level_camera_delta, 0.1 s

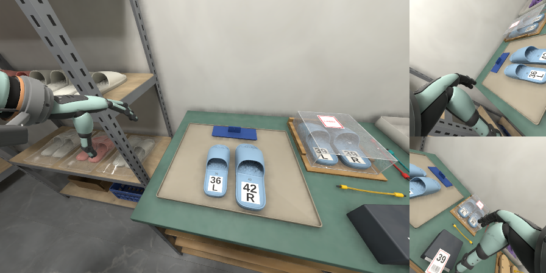R 433 164 60, 0 100 0, 19 0 98, 81, tips 13 -10 103, 18 89 104, 3 90 105. L -203 188 225, 6 99 12, -43 14 -89, 81, tips 13 16 100, 18 -95 101, 3 -95 102. Base. Head 11 30. Camera 1300, -3 67 74, 100 4 0

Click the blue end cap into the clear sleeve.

R500500500 L500500500i500500500m500500500 B500559501
